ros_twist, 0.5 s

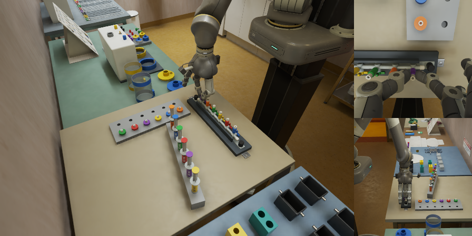R 420 39 80, 0 0 -100, 10 -100 0, 6, tips 0 -16 175, 30 98 175, 0 14 178, -30 98 175. Base. Camera 727 634 599, -22 -68 -70, -94 34 -4

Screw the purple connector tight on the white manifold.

twist: {linear: {x: -0.001, y: 0.000, z: -0.001}, angular: {x: 0.00, y: 0.00, z: -1.99}}
gripper: {position: 0.000}
thumb: {thumb_x: 0.000, thumb_y: 0.000, thumb_z: 0.000}
index: {index_x: 0.000, index_y: -0.007, index_z: 0.002}
middle: {middle_x: 0.000, middle_y: 0.000, middle_z: 0.000}
ring: {ring_x: 0.000, ring_y: -0.007, ring_z: 0.004}
cmd_vel: {linear: {x: 0.000, y: 0.000}, angular: {z: 0.000}}
